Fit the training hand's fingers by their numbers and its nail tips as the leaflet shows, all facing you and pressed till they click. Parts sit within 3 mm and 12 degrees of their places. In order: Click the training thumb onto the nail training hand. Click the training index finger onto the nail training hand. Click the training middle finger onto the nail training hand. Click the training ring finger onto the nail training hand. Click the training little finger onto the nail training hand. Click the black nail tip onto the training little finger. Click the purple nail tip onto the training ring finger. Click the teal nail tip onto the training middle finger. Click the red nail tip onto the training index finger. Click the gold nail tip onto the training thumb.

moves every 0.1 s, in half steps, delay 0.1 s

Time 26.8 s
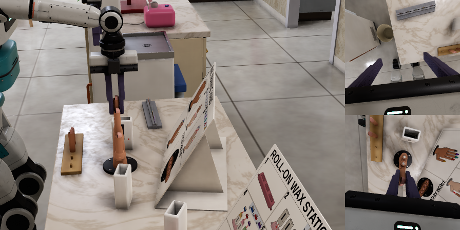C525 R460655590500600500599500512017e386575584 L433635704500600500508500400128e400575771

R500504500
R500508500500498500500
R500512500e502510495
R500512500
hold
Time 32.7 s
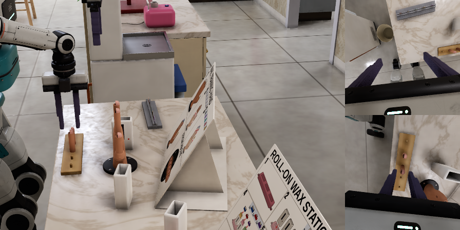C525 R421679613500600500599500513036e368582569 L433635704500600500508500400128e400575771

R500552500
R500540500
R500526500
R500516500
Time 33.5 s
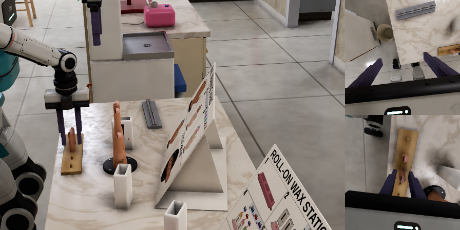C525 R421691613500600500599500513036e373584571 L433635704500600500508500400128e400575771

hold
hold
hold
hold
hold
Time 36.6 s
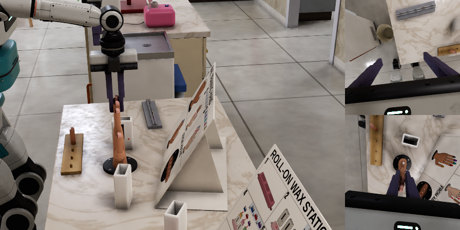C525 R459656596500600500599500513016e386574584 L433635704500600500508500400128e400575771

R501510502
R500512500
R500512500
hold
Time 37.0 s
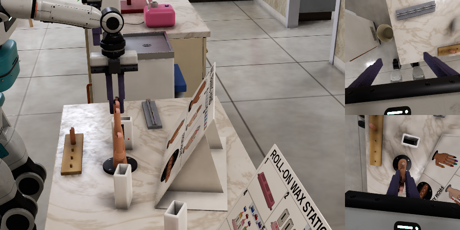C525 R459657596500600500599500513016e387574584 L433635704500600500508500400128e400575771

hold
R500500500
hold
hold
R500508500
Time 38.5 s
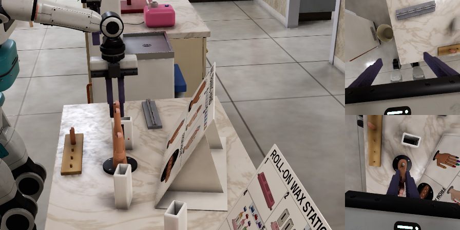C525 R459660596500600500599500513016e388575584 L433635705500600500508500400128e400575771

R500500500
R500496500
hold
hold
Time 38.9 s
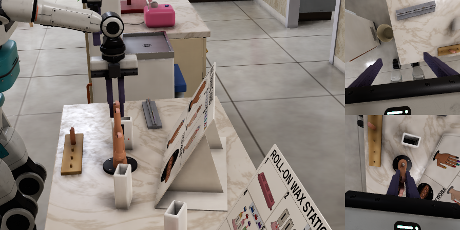C525 R459660596500600500599500513016e387576584 L433635704500600500508500400128e400575771

R500498500
R500500500500500500519
hold
hold
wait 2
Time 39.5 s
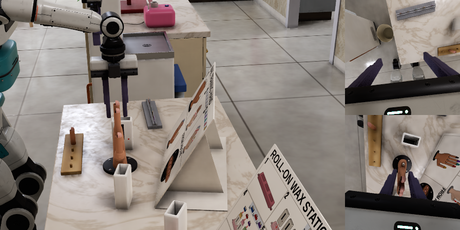C525 R459660596500600500599500513035e387576584 L433635704500600500508500400128e400575771

hold
R500486500
R500470500
R500448500
R497436504
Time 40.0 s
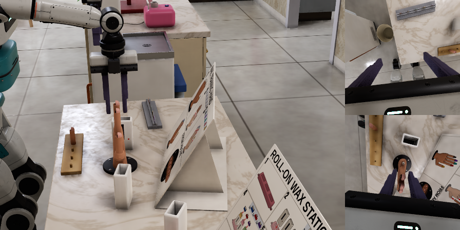C525 R459654596500600500599500513035e386574584 L433635704500600500508500400128e400575771

R483440514
R465456527
R445492538
R432528547
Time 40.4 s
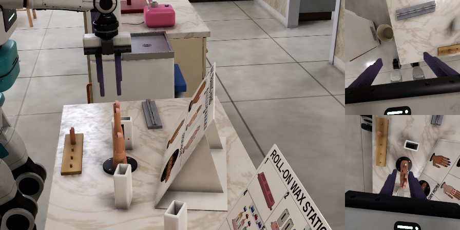C525 R452645601501600500599499513035e380569582 L433635704500600500508500400128e400575771

R430548551
R432552550e472514474
R433554549
R435556548
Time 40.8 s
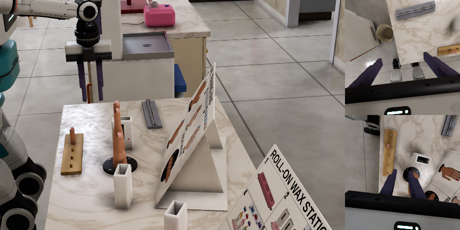C525 R439654611501600499599499513035e374570578 L433635704500600500508500400128e400575771

R435558548
R438558544
R446554539
R456548532
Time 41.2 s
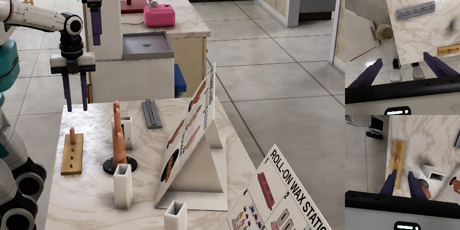C525 R425667621500600499599500513035e372572576 L433635704500600500508500400128e400575771

R471536521
R484526512
R494514506
R498504501
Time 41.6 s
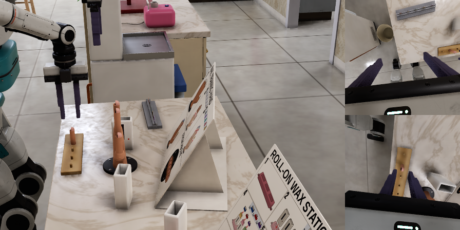C525 R419675625500600500599500513035e374573576 L433635704500600500508500400128e400575771

hold
hold
R502514499
R502530499
R502546499500502500500
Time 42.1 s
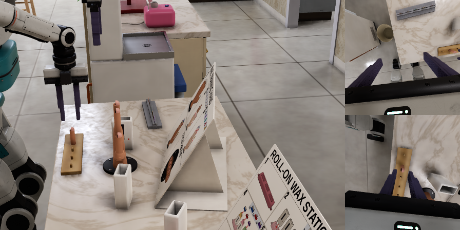C525 R419678625500600500599500513035e375574576 L433635704500600500508500400128e400575771

R500554500
R500552500
R500542500
R500528500
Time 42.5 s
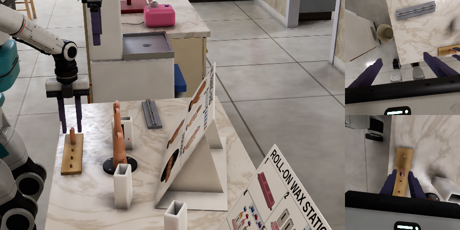C525 R419688625500600500599500512035e380576578 L433635704500600500508500400128e400575771

R500516500
hold
hold
R500500500500500500465
hold
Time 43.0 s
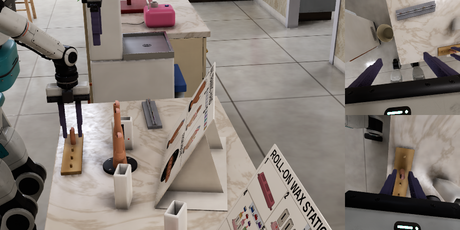C525 R419691625500600500599500512035e382578579 L433635704500600500508500400128e400575771

hold
hold
hold
hold
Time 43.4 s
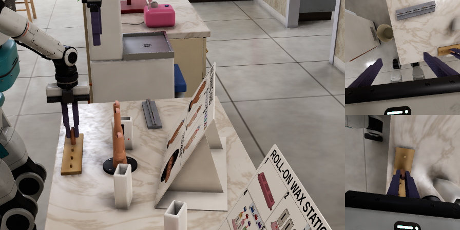C525 R419691625500600500599500512015e382578579 L433635704500600500508500400128e400575771

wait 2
R500488500
R500472500
R502450499
R506430494
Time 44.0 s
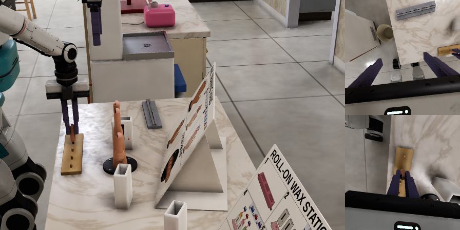C525 R420685625500600500599500512015e378576578 L433635704500600500508500400128e400575771

R518414487
R531406482
R545408475e481484499
R555414467e493488504
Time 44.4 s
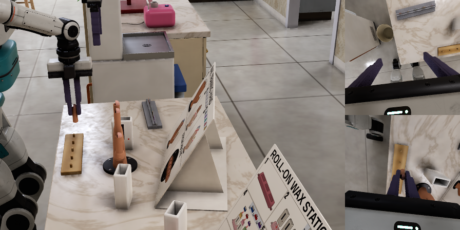C525 R426665621500600500599500512015e371572576 L433635704500600500508500400128e400575771

R562420463
R567426460
R574434456
R577440454
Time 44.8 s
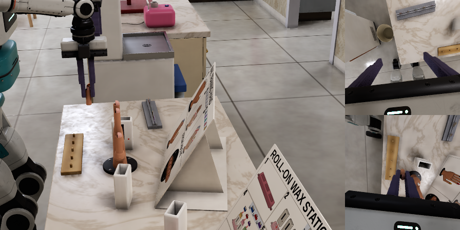C525 R438650614500600500599500512015e373569578 L433635704500600500508500400128e400575771

R581448452
R581462452
R560510464
R536556478
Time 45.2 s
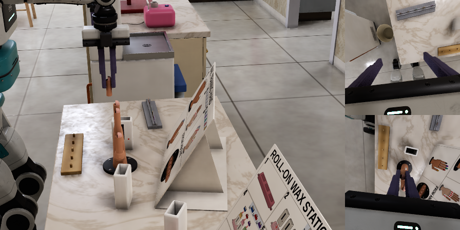C525 R456641604499600501599501512015e382567585 L433635704500600500508500400128e400575771

R516574488
R507568496
R500550500
R498530501
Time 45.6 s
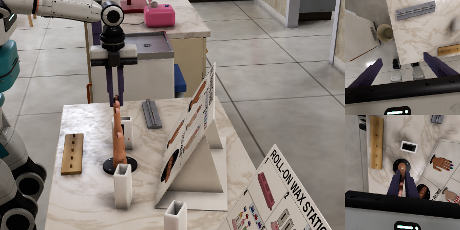C525 R459656602500600500599500512015e387573586 L433635704500600500508500400128e400575771

R500514500
hold
hold
hold
R500504500
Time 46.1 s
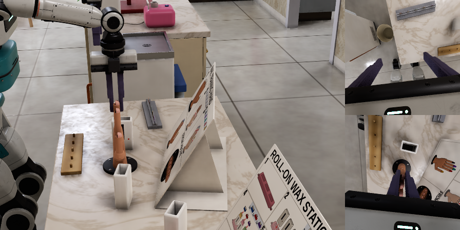C525 R459658602500600500599500512015e387574586 L433635704500600500508500400128e400575771

R500508500500498500500
R499512498
R500512500
hold
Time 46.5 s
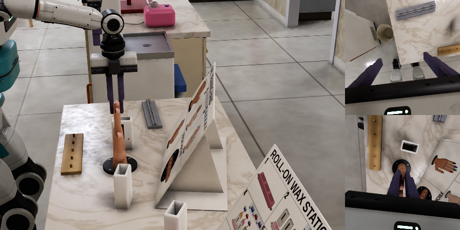C525 R459660602500600500599500513015e388574585 L433635704500600500508500400128e400575771

hold
hold
R500508500
R500516500
R500516500
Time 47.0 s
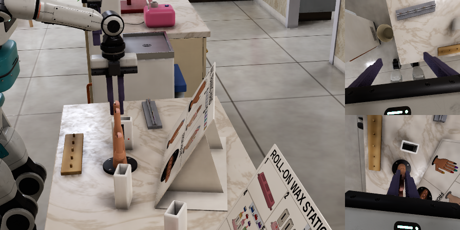C525 R459662602500600500599500513015e388575585 L433635704500600500508500400128e400575771

R500514500
R500520500
R500524500
hold
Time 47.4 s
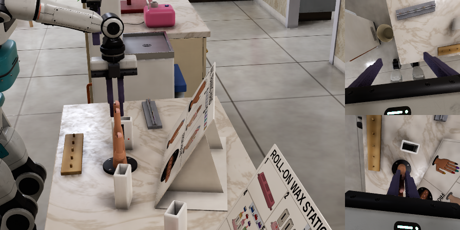C525 R459662602501600500599500513015e388575585 L433634705500600500508500400128e400575771

R499524498
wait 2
R500514500
R500506500
R500500500
R500496500
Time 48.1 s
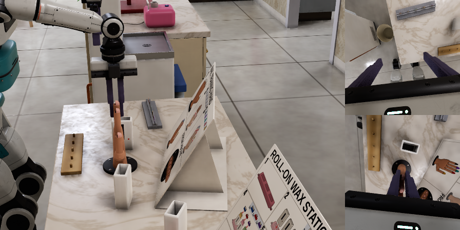C525 R459662602500600500599500513015e388575585 L433635704500600500508500400128e400575771

hold
hold
R500498500
R500500500500500500521
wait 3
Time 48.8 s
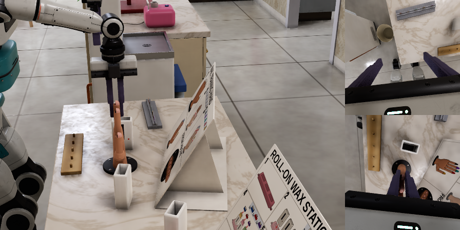C525 R459662602500600500599500513015e388575585 L433635704500600500508500400128e400575771

hold
R500500500
hold
hold
R500486500500500500495
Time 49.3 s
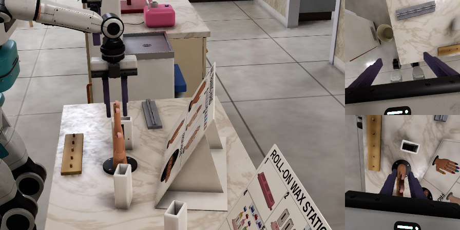C525 R459662602500600500599500513036e388575585 L433635704500600500508500400128e400575771

R500468500
R500446500
R501432497500504500500
R507418487500524500500e496480509
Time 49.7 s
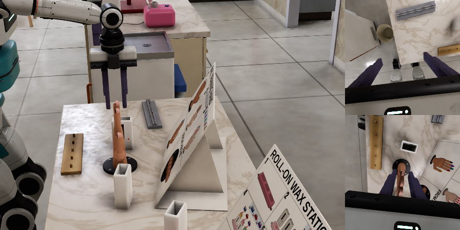C525 R459651601501600500599499512031e386571586 L433635704500600500508500400128e400575771

R516416475501544502500
R522432462501552502500
R526456456500552500500
R521484463498546501500
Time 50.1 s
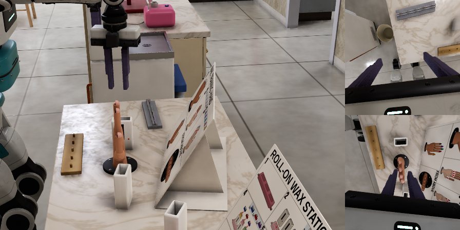C525 R463637594500600501597500476031e388568590 L433635704500600500508500400128e400575771

R514504476498538501500
R508506489499522498500
R503502496499506498500
hold
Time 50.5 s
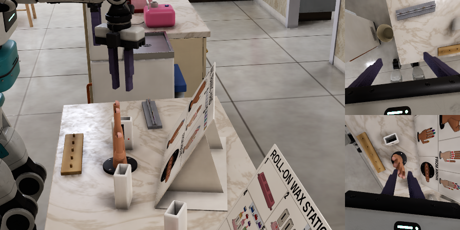C525 R465637591500600500591500459031e390569591 L433635704500600500508500400128e400575771

hold
B500500501
B500500507
B500500520
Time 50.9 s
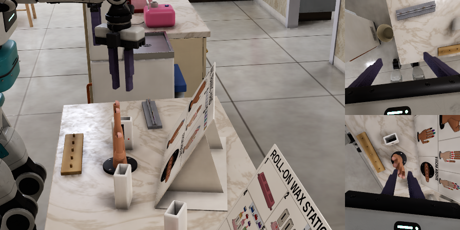C525 R466637592500600500592500460031e391569592 L433635705500600500509500400128e399575772

R501500502 B500500534
R502500503 B500500547
R500500504 L499500503 B500500557
L499500503 B500500565
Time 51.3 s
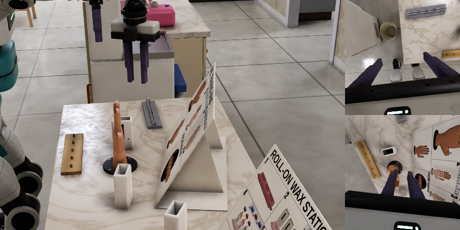C525 R479637612500600500596500473031e404569602 L431635720500600500522500403128e388575782

R501500502 B500500570
B500500572
B500500571
B500500567
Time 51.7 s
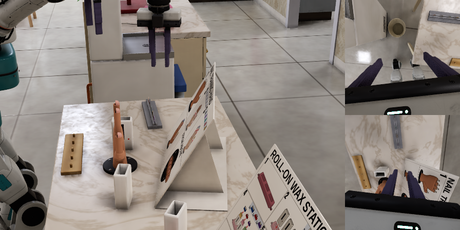C525 R493637648500600500600500494031e423569622 L423635743500600500543500410128e368575794

B500500560
B500500551
B500500539
R501500497 B500500526
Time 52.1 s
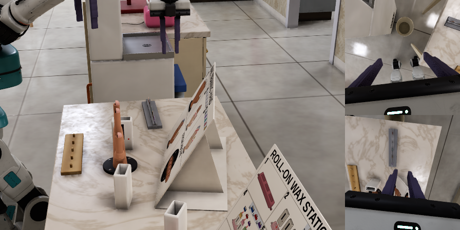C525 R499637676500600500599500510031e433569639 L415635758500600500557500418128e352575800

R500500496 B500500512
R500500496 L501500497
hold
L502500499
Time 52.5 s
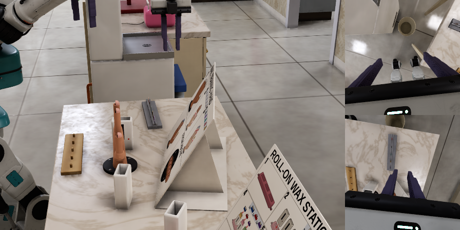C525 R499637679500600500599500512031e434569640 L413635760500600500558500419128e350575800

hold
hold
hold
R495512503
R487528510
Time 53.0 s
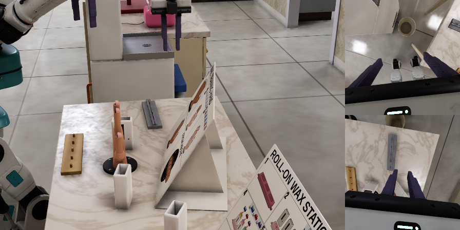C525 R499637679500600500599500512031e434569640 L413635760500600500558500419128e350575800

R478546514
R473560517500498500500
R467574523
R462584526
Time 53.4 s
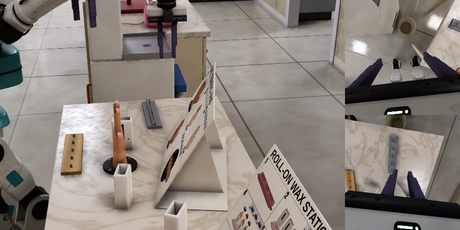C525 R495647682500600500599500513031e434570638 L413635760500600500558500419128e350575800

R460588527
R460588527
R462588526500498500500
R462588526
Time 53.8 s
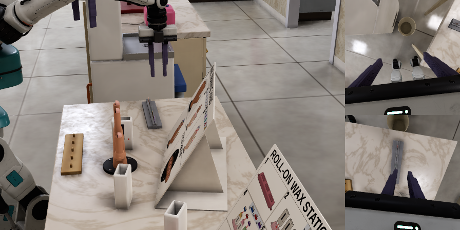C525 R485668688500600499599500513031e437573639 L413635760500600500558500419128e350575800

R467580523502498499500
R475566516
R484546512
R492530507
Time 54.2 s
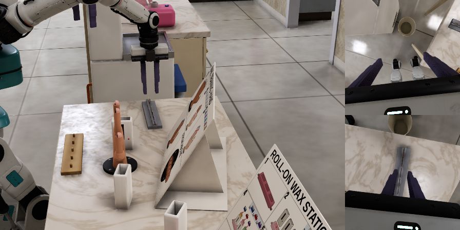C525 R479683692501600500599499514031e439576643 L413635760500600500558500419128e350575800

R497514502
hold
hold
R500500500
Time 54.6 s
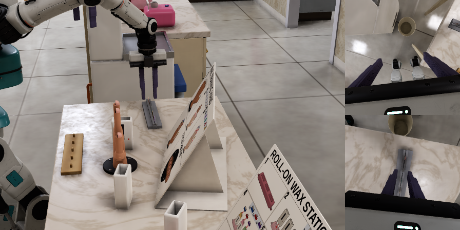C525 R478687693501600500599499514031e440578644 L413635760500600500558500419128e350575800

hold
R500510500
R503528501500498500500
R504534500
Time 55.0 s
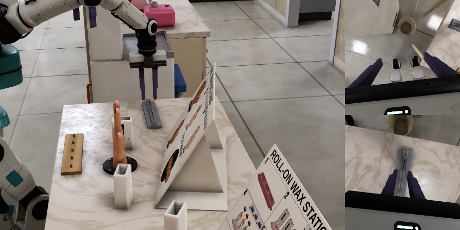C525 R478690693501600500599499515031e440579645 L413635760500600500558500419128e350575800

R503526501
R500514500
R500506500
R500502500
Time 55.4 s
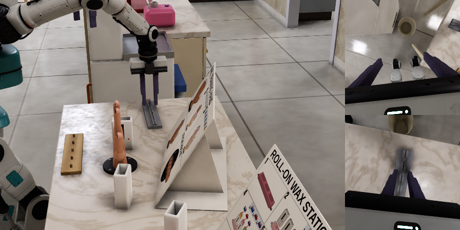C525 R479694693501600500599499515031e441581646 L413635760500600500558500419128e350575800

hold
R500500500500500500469
hold
hold
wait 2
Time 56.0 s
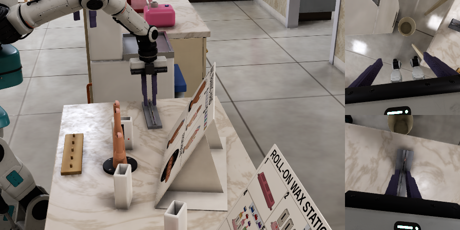C525 R479694693501600500599499515009e441581646 L413635760500600500558500419128e350575800

hold
hold
hold
R500488500
R500472500500504500500
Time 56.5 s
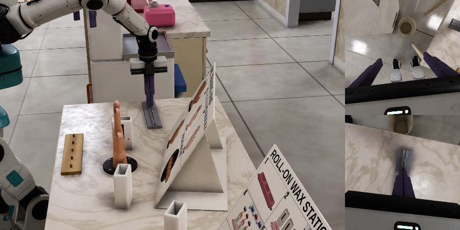C525 R479694693501600500599499515000e441581646 L413635760500600500558500419128e350575800

R500452496500534500500
R498436488501564502500e482464480
R493424472501576502500e473460460
R487418452500580500500e467466438
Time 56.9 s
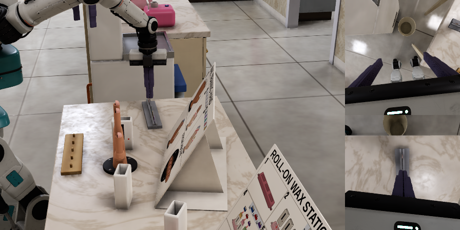C525 R478682691501600501599500483000e437573640 L413635760500600500558500419128e350575800

R484422435498580501500
R481430426498580501500
R480440419498580501500
R480446415500580500500
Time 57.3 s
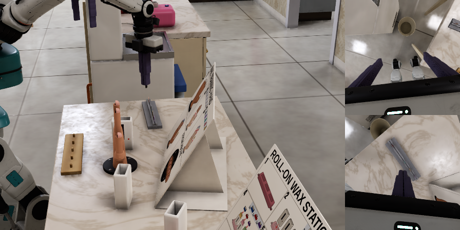C525 R475665677501600500571500430000e427566625 L413635760500600500558500419128e350575800

R479452409499580503500
R478456407499578503500
R478460407498578501500
R477462405498580501500
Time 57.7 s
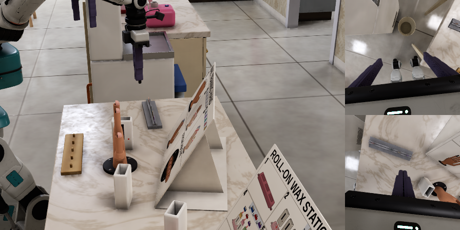C525 R470655658501600501518501402000e413561611 L413635760500600500558500419128e350575800

R477464403497580502500
R478468400497580502500
R477470398498580501500e438486475
R475472399498580501500e442504462
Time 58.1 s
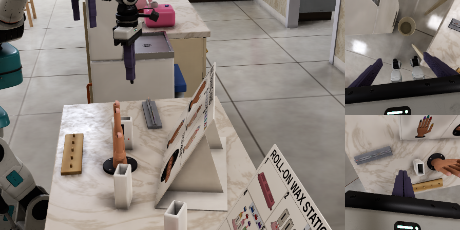C525 R465648637501600501459501409000e398557605 L413635760500600500558500419128e350575800

R475476399498580501500e448508465
R477480398498578501500e451506475
R477484398498578501500e454510475
R477492403497576502500e462508482
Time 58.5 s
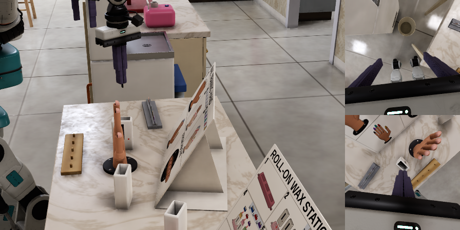C525 R460643615501600501414502448000e387559597 L413635760500600500558500419128e350575800

R483514429497560502500
R492534461498540501500
R498534485498520501500
R498526497498506501500
